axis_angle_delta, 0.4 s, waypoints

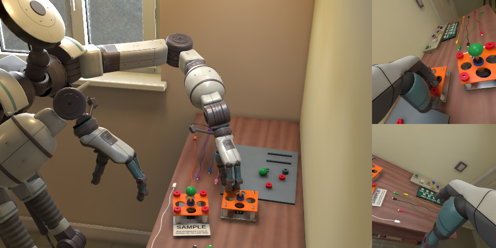R 618 -331 319, 0 0 -100, 100 0 0, 119, tips 21 -14 152, 30 130 154, 6 130 155. L 767 146 75, 7 -6 -100, -75 66 -9, 28, tips 21 -34 153, 33 -82 155, 9 -82 154. Base. Camera 1216 -1279 1059, -35 82 -45, 92 40 1

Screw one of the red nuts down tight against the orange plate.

right position: 0.0 0.0 0.0
left position: -0.1 -0.3 0.0; rotation: 0.01 0.00 1.00 26.3; gripper: 2.8; thumb: 0.0 0.0 0.0; index: 0.0 0.0 0.0; middle: 0.0 0.0 0.0
base: 0.0 0.0 0.0
